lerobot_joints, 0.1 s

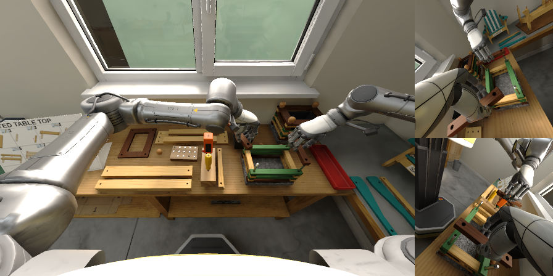R joints 44 91 -50 114 126 -64 -69, 485 -389 212, 0 0 -100, -5 100 0, 18, tips 16 34 134, 25 69 135, 6 68 135, -11 67 131. L joints 75 28 -69 120 59 -66 38, 496 -147 256, 0 1 -100, -34 94 1, 18, tips 16 -34 134, 24 -69 135, 6 -68 135, -11 -67 131. Torso joints 739. Base. Head 0 49. Camera 134 -3 675, 66 0 -75, 0 -100 0
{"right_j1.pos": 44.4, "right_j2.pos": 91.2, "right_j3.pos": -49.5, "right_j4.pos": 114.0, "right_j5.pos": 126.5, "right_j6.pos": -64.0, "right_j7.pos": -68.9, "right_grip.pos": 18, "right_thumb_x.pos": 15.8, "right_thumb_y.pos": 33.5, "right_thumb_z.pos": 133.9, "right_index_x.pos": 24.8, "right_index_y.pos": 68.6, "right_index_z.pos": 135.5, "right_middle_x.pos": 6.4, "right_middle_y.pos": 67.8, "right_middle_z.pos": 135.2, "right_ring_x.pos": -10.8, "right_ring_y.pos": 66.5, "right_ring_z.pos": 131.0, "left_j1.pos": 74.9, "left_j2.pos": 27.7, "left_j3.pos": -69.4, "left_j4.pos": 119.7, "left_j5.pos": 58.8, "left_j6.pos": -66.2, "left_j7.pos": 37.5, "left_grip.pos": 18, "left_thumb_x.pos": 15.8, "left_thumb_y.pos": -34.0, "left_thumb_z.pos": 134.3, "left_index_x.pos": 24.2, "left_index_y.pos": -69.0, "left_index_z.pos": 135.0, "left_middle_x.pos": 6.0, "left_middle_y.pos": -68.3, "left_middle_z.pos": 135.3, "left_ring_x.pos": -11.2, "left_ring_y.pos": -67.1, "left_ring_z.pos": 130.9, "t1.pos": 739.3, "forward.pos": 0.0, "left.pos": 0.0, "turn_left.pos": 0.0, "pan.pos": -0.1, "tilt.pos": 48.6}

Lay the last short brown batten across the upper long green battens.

{"right_j1.pos": 44.4, "right_j2.pos": 91.2, "right_j3.pos": -49.5, "right_j4.pos": 114.0, "right_j5.pos": 126.5, "right_j6.pos": -64.0, "right_j7.pos": -68.9, "right_grip.pos": 3, "right_thumb_x.pos": 12.8, "right_thumb_y.pos": 59.6, "right_thumb_z.pos": 123.9, "right_index_x.pos": 23.1, "right_index_y.pos": 53.8, "right_index_z.pos": 130.5, "right_middle_x.pos": 5.7, "right_middle_y.pos": 61.0, "right_middle_z.pos": 132.1, "right_ring_x.pos": -11.0, "right_ring_y.pos": 62.0, "right_ring_z.pos": 129.7, "left_j1.pos": 75.6, "left_j2.pos": 22.1, "left_j3.pos": -71.7, "left_j4.pos": 114.3, "left_j5.pos": 64.7, "left_j6.pos": -60.2, "left_j7.pos": 23.6, "left_grip.pos": 4, "left_thumb_x.pos": 14.8, "left_thumb_y.pos": -61.0, "left_thumb_z.pos": 124.3, "left_index_x.pos": 23.2, "left_index_y.pos": -54.2, "left_index_z.pos": 130.3, "left_middle_x.pos": 6.6, "left_middle_y.pos": -60.5, "left_middle_z.pos": 132.4, "left_ring_x.pos": -11.1, "left_ring_y.pos": -62.6, "left_ring_z.pos": 129.2, "t1.pos": 739.3, "forward.pos": 0.0, "left.pos": 0.2, "turn_left.pos": 0.0, "pan.pos": -0.2, "tilt.pos": 48.6}
